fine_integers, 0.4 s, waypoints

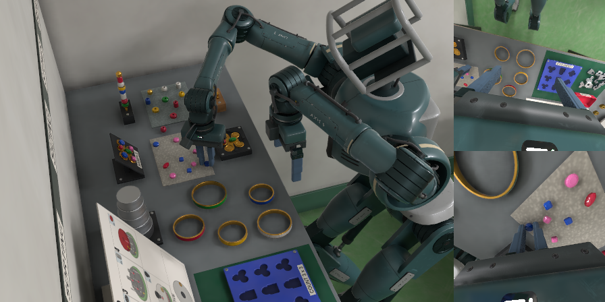R 462 -138 19, -1 0 -100, 87 -50 -1, 16. L 324 138 230, 0 0 -100, 0 100 0, 110. Base. Camera 675 1144 1227, -15 -72 -67, -96 26 -6
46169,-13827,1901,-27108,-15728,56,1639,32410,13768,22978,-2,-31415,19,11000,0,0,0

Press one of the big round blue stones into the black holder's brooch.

45211,-14328,4247,-26466,-16785,81,40,32410,13768,22975,-3,-31415,19,11000,-17,-7,0
